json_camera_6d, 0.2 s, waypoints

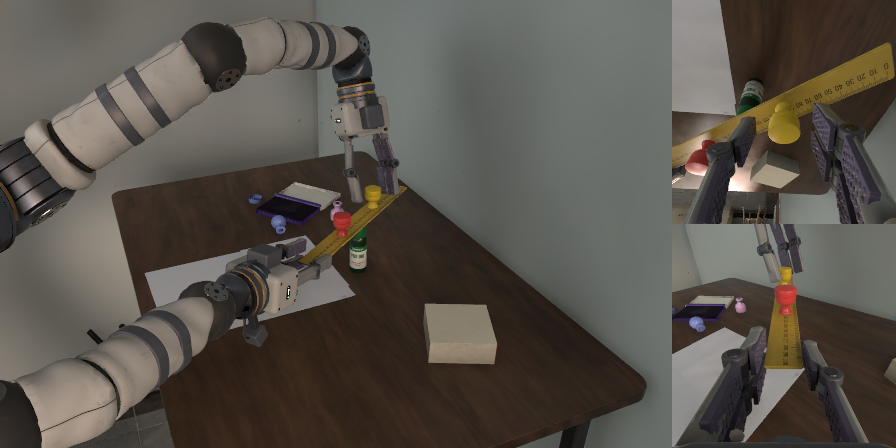R -39 52 928, 48 -21 85, 87 23 -44, 33. L 61 -61 1071, 18 97 19, 87 -24 44, 52. Camera 589, -1 -88 -48
{"right": {"position": [-0.039, 0.052, 0.928], "rotation": [0.107, -0.950, -0.293, 0.870, 0.232, -0.435], "gripper": 0.033}, "left": {"position": [0.061, -0.061, 1.071], "rotation": [-0.466, -0.084, 0.881, 0.867, -0.242, 0.436], "gripper": 0.052}}

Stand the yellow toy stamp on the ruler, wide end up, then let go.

{"right": {"position": [-0.039, 0.052, 0.928], "rotation": [0.107, -0.950, -0.293, 0.869, 0.233, -0.436], "gripper": 0.027}, "left": {"position": [0.054, -0.092, 1.058], "rotation": [-0.465, -0.084, 0.881, 0.867, -0.242, 0.435], "gripper": 0.052}}
